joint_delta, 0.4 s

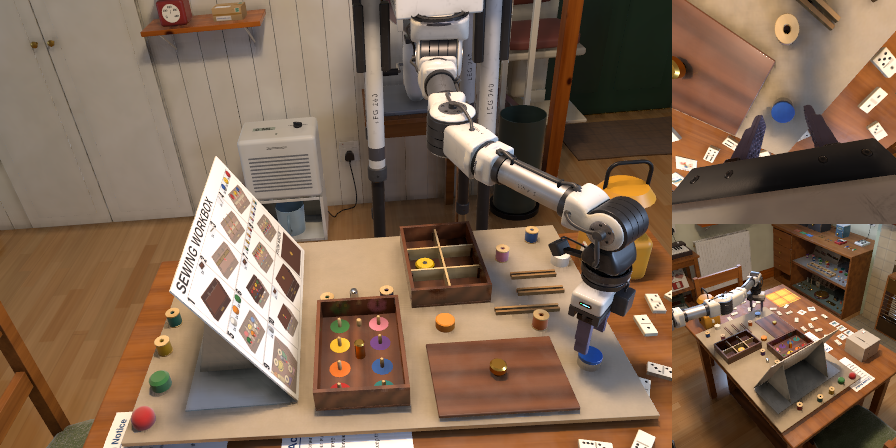R joints 10 87 -91 46 89 -87 -10, 910 152 84, -1 0 -100, -71 70 1, 54. Torso joints 617. Base. Camera 1575 -206 789, -83 -5 -56, 0 100 -9

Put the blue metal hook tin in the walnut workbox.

R489496500481495507492500
